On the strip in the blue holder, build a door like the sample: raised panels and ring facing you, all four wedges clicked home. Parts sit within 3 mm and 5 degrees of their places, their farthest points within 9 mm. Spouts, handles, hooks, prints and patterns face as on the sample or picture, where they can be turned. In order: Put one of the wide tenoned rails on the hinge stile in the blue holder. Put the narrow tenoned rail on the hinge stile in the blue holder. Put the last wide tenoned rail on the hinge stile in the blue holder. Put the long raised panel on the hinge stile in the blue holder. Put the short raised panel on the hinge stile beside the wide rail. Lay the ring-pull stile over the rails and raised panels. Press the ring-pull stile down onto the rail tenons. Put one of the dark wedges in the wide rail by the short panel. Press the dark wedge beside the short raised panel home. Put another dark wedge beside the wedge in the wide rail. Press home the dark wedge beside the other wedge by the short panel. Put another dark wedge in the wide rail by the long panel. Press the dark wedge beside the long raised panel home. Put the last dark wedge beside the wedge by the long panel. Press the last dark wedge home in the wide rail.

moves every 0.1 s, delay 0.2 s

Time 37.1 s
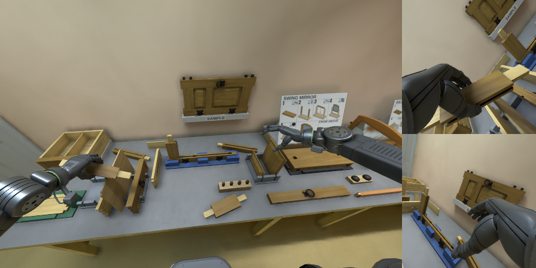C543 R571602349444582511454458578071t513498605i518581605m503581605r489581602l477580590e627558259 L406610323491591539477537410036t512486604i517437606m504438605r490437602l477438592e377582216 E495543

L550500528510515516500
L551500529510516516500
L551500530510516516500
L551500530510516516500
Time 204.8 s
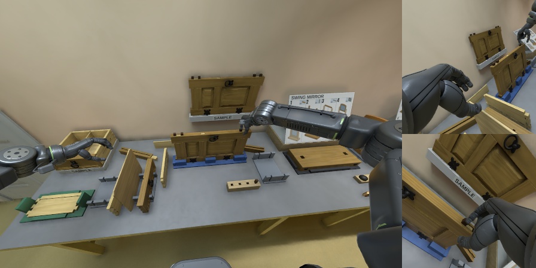C543 R553612374499600502490498600015t513520604i513560606m505536562r491534555l482533550e608553292 L407603333553582520470540413035t513484604i517437605m503436605r490436602l477434592e371559232 E495543

R524544451e523514470
R523546453499499500500e521511470
R522546453
R522546452
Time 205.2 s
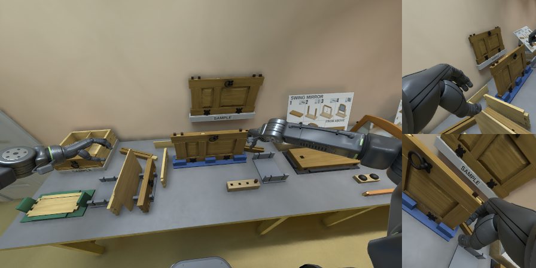C543 R561625359500600501490499600013t513522604i512556605m505536562r491534555l482533550e616558283 L407602333553582520470540414035t513484604i517437605m503436605r490436602l477434592e371559233 E495543

R522546451
R520546457
R514548469
R508540482499500500500
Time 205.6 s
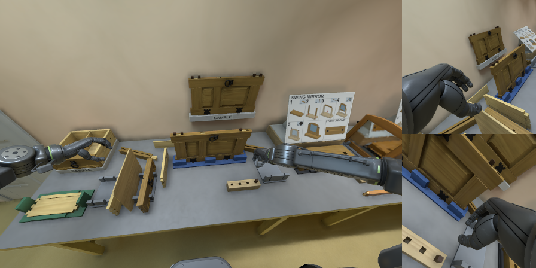C543 R568638345500600501490499599013t513522604i512556605m505536562r491534555l482533550e621561275 L407602333553582520470540414035t513484604i517437605m503436605r490436602l477434592e371559233 E495543

R503525492
R501510497
hold
hold
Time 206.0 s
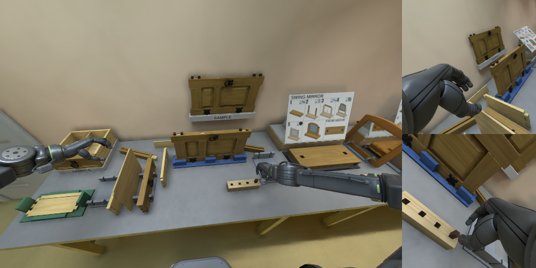C543 R572653337500600500490500599012t513522604i512556605m505536562r491534555l482533550e621566272 L407602333553582520470540414035t513484604i517437605m503436605r490436602l477434592e371559233 E495543

hold
R500507499
R500514500t500501500i500498500
R500519500
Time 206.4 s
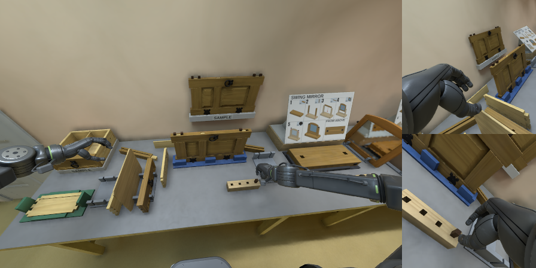C543 R572653337500600500490500599012t513522604i512556605m505536562r491534555l482533550e621566273 L407602333553582520470540414035t513484604i517437605m503436605r490436602l477434592e371559233 E495543

R500519500t500506499i501494499m500500499r500500499l500500499
R500516499t500504500i501496500m500500501r500500501l500500501
R501511499i500496500m500500501r500500501
R501506499t500502501i500497501r500500501l500500501
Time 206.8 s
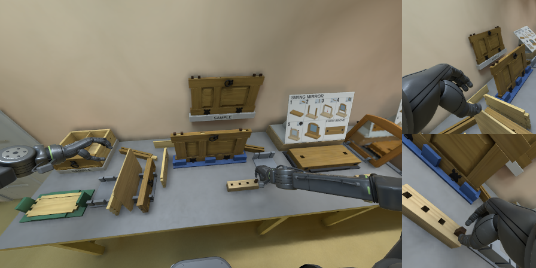C543 R571659337500600500490500599008t513524604i513553605m505536562r491534555l482533549e619569275 L407602333553582520470540414035t513484604i517437605m503436605r490436602l477434592e371559233 E495543

Rt500503500i500496500
Rt500504500
Rt500505500i500499500
Rt500502499i501495498m500500499r500500499
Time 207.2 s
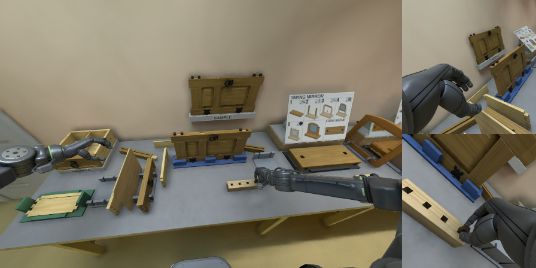C543 R572661337500600500490500599003t513528604i513550606m505536563r491534556l482533550e619570275 L407602333553582520470540414035t513484604i517437605m503436605r490436602l477434592e371559233 E495543

Rt500506498i501491497m500500498r500500497l501500498
R500500499t501507497i502489496m500500497
hold
Rm500500497r500500498l501500498
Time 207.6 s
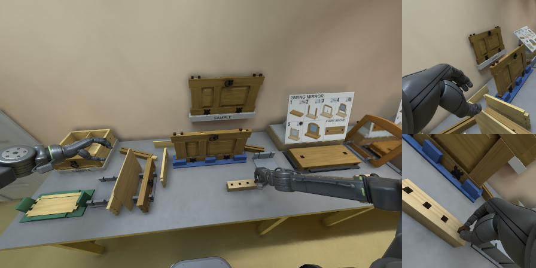C543 R572661337500600500490500599001t513529604i513549605m505536562r491534554l482533549e619570275 L407602333553582520470540414035t513484604i517437605m503436605r490436602l477434592e371559233 E495543

R500499499i501491497r500500498
R500494499t500507498m500500497r500500498l500500498
R500489499r500500498l500500498
R500484499e503490498
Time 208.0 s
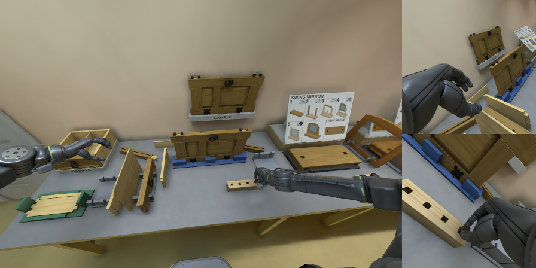C543 R571661337500600500490500599000t513529604i513548605m505537558r492534552l483533547e619570275 L407602333553582520470540414035t513484604i517437605m503436605r490436602l477434592e371559233 E495543

R501481499m500500497r500500498l500500498
R501475499
R501469499r500501498l500501498
R500463500m500501498
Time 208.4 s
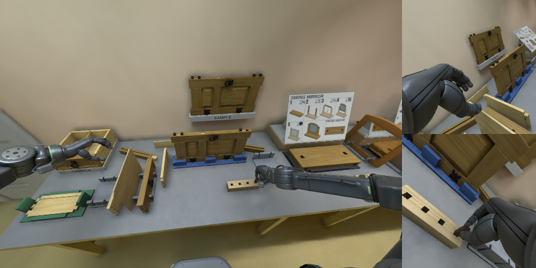C543 R572655337500600500490500599001t513529604i513548605m505537555r492534550l482533545e620566273 L407603333553582520470540414035t513484604i517437605m503436605r490436602l477434592e371559233 E495543

R499459503
R497454511
R495448521t501508498r500501499l500501499
R494444529
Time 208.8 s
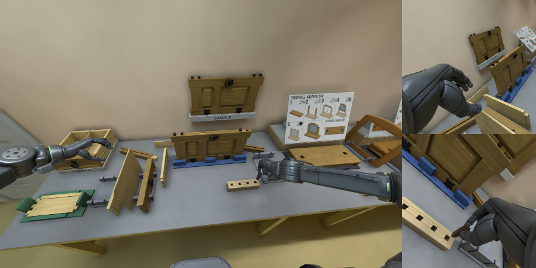C543 R571642338500600500490500599001t513529604i513548605m505538553r492534548l482534544e623562270 L407603333553582520470540414035t513484604i517437605m503436605r490436602l477434592e371559233 E495543

R492442534e495484515
R492442536e493482519
R491441538
R491443541
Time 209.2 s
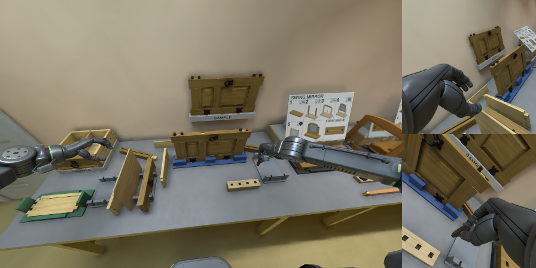C543 R569622349500600500490500599001t513529604i513548605m505538553r492535547l482535543e622556273 L407602333553582520470540414035t513484604i517437605m503436605r490436602l477434592e371559233 E495543

R489447544
R488454549
R487459553
R487464557e466484540
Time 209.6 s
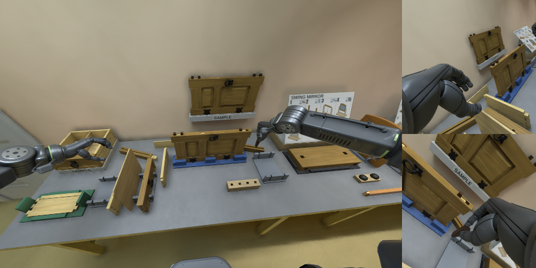C543 R565604364500600500490500599001t513529604i513548605m505538553r492535547l482535543e616551283 L407602333553582520470540414035t513484604i517437605m503436605r490436602l477434592e371559233 E495543

R487469556e462485540
R491487540
R496505520
R500513505
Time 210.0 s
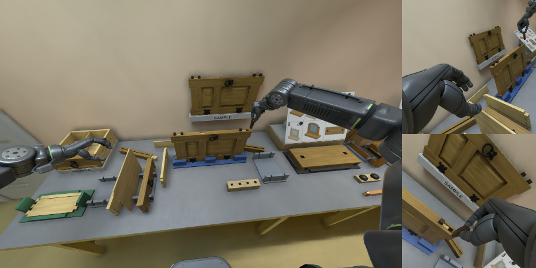C543 R561594382500600499489501599001t513529604i513548605m505538553r492535547l482535543e605546295 L407602333553582520470540414035t513484604i517437605m503436605r490436602l477434592e371559233 E495543

hold
hold
hold
hold
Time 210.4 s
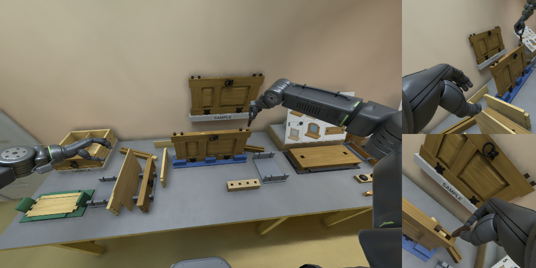C543 R560597384500600500490500599001t513529604i513548605m505538553r492535547l482535543e603547297 L407602333553582520470540414035t513484604i517437605m503436605r490436602l477434592e371559233 E495543

hold
R501507499500501500500
R502514498500502500500
R501516498
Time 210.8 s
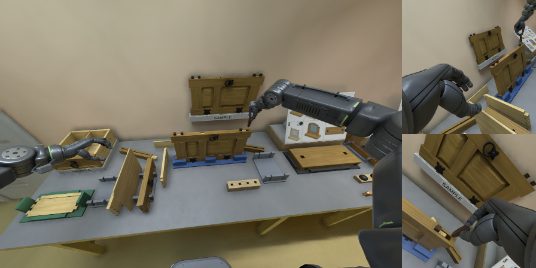C543 R561598384500600500490500599001t513529604i513548605m505538553r492535547l482535543e604548297 L407602333553582520470540414035t513484604i517437605m503436605r490436602l477434592e371559233 E495543

R501512498
R500508499
R500506499
R500506499t502509497i501493498r500501499
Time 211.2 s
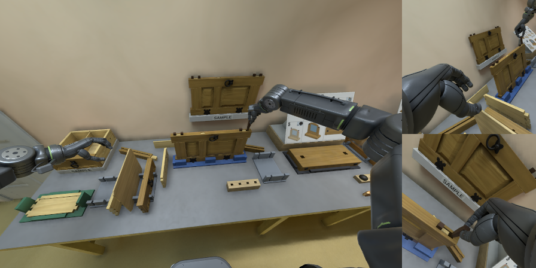C543 R561603384500600500491500600001t513529604i513548605m505538553r492535547l482535543e603549297 L407602333553582520470540414035t513484604i517437605m503436605r490436602l477434592e371559233 E495543

R501506499
hold
hold
Rt500507498i501491497
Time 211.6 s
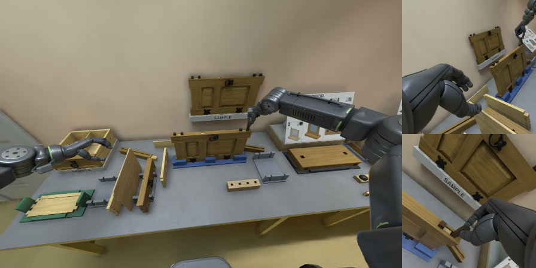C543 R561605384500600500491500600001t514530604i513548606m505538553r492536547l482535543e603550297 L407602333553582520470540414035t513484604i517437605m503436605r490436602l477434592e371559233 E495543

hold
hold
R500504499
R500509499500501499500
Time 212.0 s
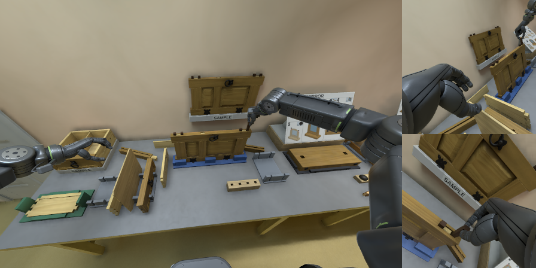C543 R561605384500600500491500600001t513529604i513548605m505538553r492536547l482535543e603550297 L407602333553582520470540414035t513484604i517437605m503436605r490436602l477434592e371559233 E495543

R501513499
R501514498
R501514498
R500514499
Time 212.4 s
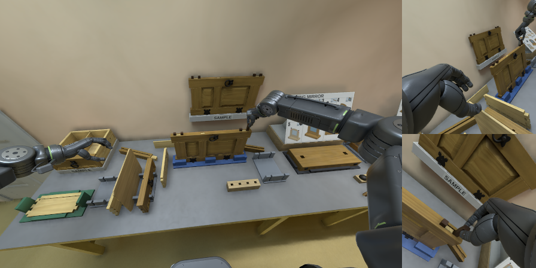C543 R561609384501600500492500600001t513529604i513548605m505538553r492536547l482535543e603552298 L407602333553582520470540414035t513484604i517437605m503436605r490436602l477434592e371559233 E495543

R500514499500501500500
R500513499
R501509499
hold
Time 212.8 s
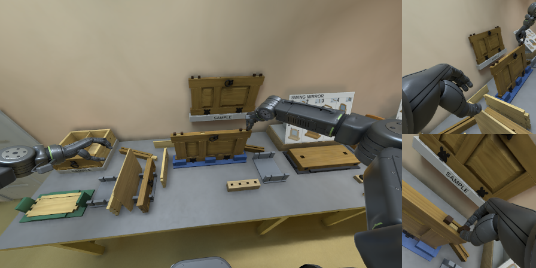C543 R561613384501600500493500600001t513529604i513548605m505538553r492536547l482535543e602554298 L407602333553582520470540414035t513484604i517437605m503436605r490436602l477434592e371559233 E495543

hold
hold
Rt501504499i501496499
Rt500499500i500499500
Ri500501500
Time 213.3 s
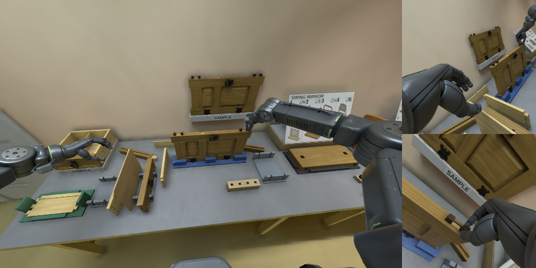C543 R561615384501600500493500600001t513529604i513548605m505538553r492536547l482535543e602554298 L407602333553582520470540414035t513484604i517437605m503436605r490436602l477434592e371559233 E495543

R500500499t500499500i500502500
Rt500498500i499503500
Rt500497500i499504500
Rt500492500i499512500m500500502r500499503l500499503
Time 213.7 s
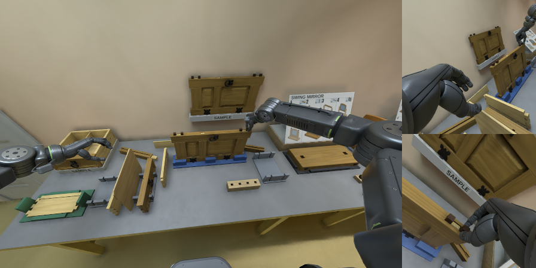C543 R561615384501600500493500600003t513527604i513548605m505538553r492536547l482535543e602554298 L407602333553582520470540414035t513484604i517437605m503436605r490436602l477434592e371559233 E495543

Rt500491500i499515500m500497504
R501499499i500510500m500499506r500498506l501498505
Ri500503500m500500505l500500503
Rm500501505r500500503l500500503
